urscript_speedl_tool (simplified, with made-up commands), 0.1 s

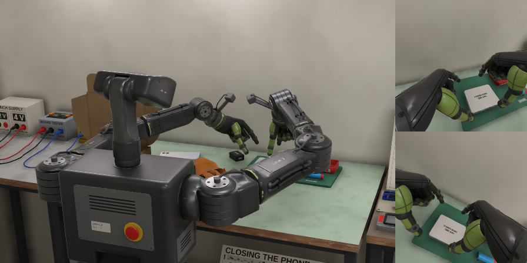R 228 718 1898, -19 98 9, 42 0 91, 57, tips 15 -2 124, 15 95 126, 6 44 74, -10 40 66, -22 39 59. L 152 726 1934, 55 79 -26, -42 -1 -91, 59, tips 15 4 125, 15 -97 125, 6 -44 74, -10 -40 66, -22 -39 59. Base. Camera 1607, -1 33 94, 100 3 0

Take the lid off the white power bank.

right: speedl(in_tool([0.057, 0.000, 0.139, -0.01, -0.10, 0.04]), a=5)
right: rq_move(104)
right: set_thumb([0.000, 0.000, 0.000])
right: set_index([0.000, 0.000, 0.000])
right: set_middle([0.000, 0.000, 0.000])
right: set_ring([0.000, 0.000, 0.000])
right: set_little([0.000, 0.000, 0.000])
left: speedl(in_tool([-0.021, 0.004, 0.129, 0.05, 0.01, -0.02]), a=5)
left: rq_move(98)
left: set_thumb([0.000, 0.000, 0.000])
left: set_index([0.000, 0.000, 0.000])
left: set_middle([0.000, 0.000, 0.000])
left: set_ring([0.000, 0.000, 0.000])
left: set_little([0.000, 0.000, 0.000])
set_base([0.000, 0.000, 0.00])
